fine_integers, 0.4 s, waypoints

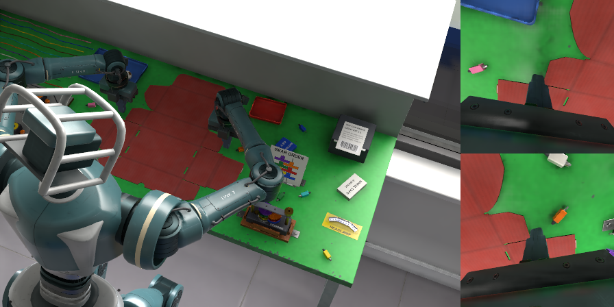R 539 -200 33, 0 0 -100, 1 -100 0, 0. L 536 170 32, -1 0 -100, 0 -100 0, 0. Base. Camera -507 -585 1511, 55 20 -81, 38 -93 3
53861,-20044,3280,31397,129,-62,0,53619,16975,3231,-31401,29,97,0,0,0,0

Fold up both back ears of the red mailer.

54025,-19705,1930,31402,123,-55,0,53943,16878,1931,-31396,25,43,0,0,4,2
